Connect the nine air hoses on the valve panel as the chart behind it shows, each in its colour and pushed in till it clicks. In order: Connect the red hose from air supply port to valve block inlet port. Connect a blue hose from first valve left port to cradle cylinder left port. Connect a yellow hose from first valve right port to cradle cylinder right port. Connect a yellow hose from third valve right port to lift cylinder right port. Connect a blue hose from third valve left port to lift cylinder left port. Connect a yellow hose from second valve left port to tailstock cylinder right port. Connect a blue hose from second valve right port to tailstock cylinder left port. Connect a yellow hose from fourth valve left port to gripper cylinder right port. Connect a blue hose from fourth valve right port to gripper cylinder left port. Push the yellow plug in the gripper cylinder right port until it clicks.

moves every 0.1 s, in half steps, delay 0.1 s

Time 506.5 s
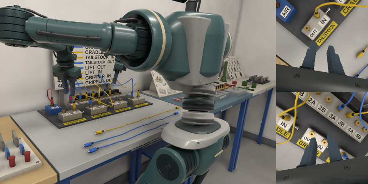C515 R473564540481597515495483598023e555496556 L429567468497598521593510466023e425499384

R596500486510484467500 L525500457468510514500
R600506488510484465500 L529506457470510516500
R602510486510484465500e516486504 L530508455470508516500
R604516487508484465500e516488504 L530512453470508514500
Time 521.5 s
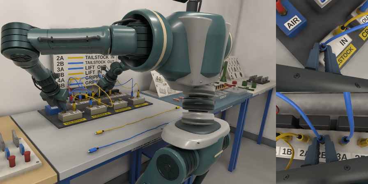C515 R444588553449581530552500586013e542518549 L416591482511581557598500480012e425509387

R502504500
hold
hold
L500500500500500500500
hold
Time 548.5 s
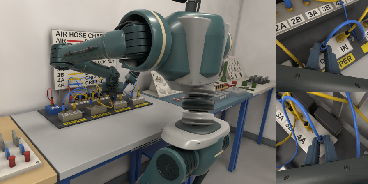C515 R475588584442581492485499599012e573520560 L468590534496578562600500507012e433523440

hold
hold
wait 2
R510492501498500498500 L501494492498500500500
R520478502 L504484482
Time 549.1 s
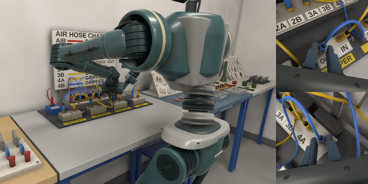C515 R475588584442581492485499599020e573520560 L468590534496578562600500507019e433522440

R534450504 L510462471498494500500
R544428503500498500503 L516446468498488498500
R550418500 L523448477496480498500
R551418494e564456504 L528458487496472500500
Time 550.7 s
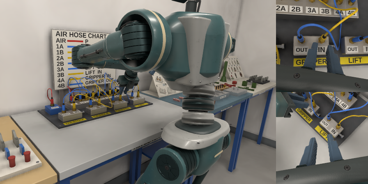C515 R523552556443582492485500599023e629504547 L481582538470582549585500553019e447524458

R509504491
L498502502
hold
hold
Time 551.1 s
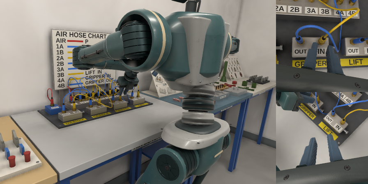C515 R526553553443582491485500599023e631505545 L481584539470582549585500553019e447525459

L498504504
L493510509
L490518513e505502505
L490520513e505502505
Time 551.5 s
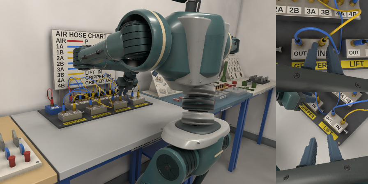C515 R526553553443582491485500599023e631505545 L480585540470582549585500553019e447525459

L493518511
R500500498 L495516509
L497510508
R500500500 L498506504
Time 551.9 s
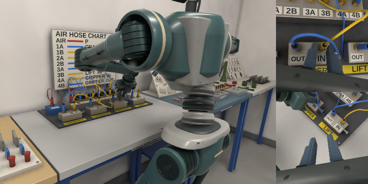C515 R525553552443582491485500599023e631504545 L478589543470582548585500553019e449526460

L500504502
hold
hold
L500500500500500500480
hold
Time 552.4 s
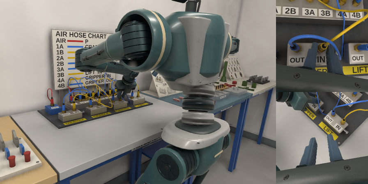C515 R525553553443582491485500599023e631504545 L478590543470582549585500553019e449527460

hold
hold
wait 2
L500504498
L500508498
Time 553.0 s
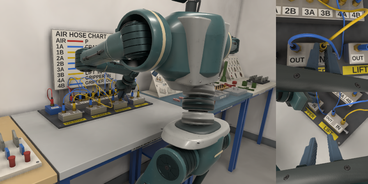C515 R525553553443582491485500599023e631504545 L478590543470582549585500553012e449527460

L500514498
L500518498
L500522496
L500524496
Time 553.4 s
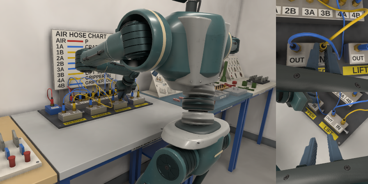C515 R526553552443582491485500599023e631504545 L478590543469581550585500553012e449527459

L500526496
hold
L500524498
L500518498
L500512498
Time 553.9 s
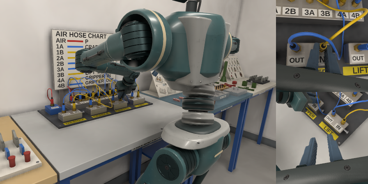C515 R526553552443582491485500599023e631505545 L478590543469580550585500553012e449528459

L500508498
L500506498
hold
hold
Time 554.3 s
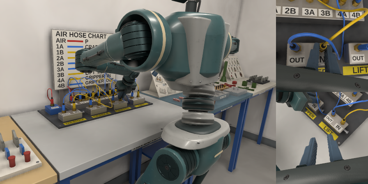C515 R526553552443582491485500599023e631505545 L478590543469581549585500553012e449527460

L500500500500500500500
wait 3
L500500500500500500510
L500500500500500500507
hold
hold
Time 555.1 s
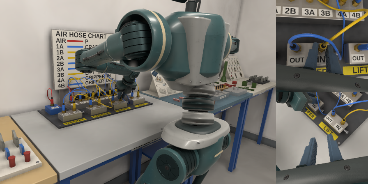C515 R525553553443582491485500599023e631504545 L478590543469581549585500553019e449527459

hold
hold
L503490492498500498500
L508476483498500498503
L516448468500500500503
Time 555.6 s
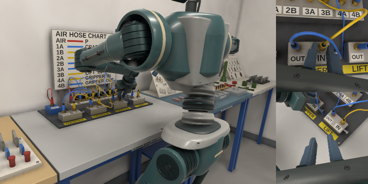C515 R525553553443582491485500599023e631505545 L479588542470582549585500553020e449527459

L520424454
L507412446e468454480
L493414443e463450471
L476422437e455456454
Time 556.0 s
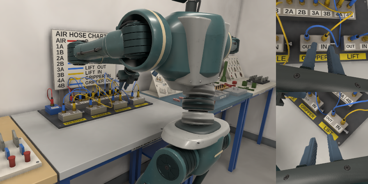C515 R525553553443582491485500599023e631504545 L481571532470581549585500552022e443520456

L460434431e455464442
L446446427e449468423
L439458424e454472414
L435470422e458476402
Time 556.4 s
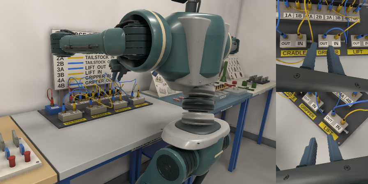C515 R526553553443582491485500599023e631505545 L471558517470582550585499553022e432512443

L431476421
L431484419
L434490417
L436494416
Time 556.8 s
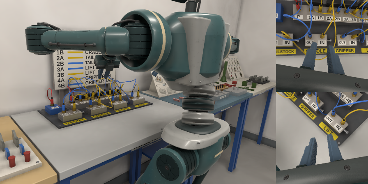C515 R525553553443582491485500599023e631505545 L456553499470582549585499553022e424508419

L436498416
L438500414e518488369
L442502414
L449504421
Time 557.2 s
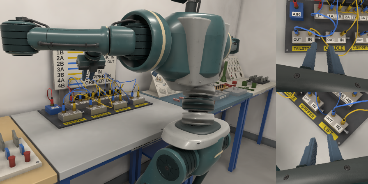C515 R525553553443582491485500599023e631505545 L440552478470582549585499553022e426506383

L458504432500500502500
L472504452
L483502472
L492502487
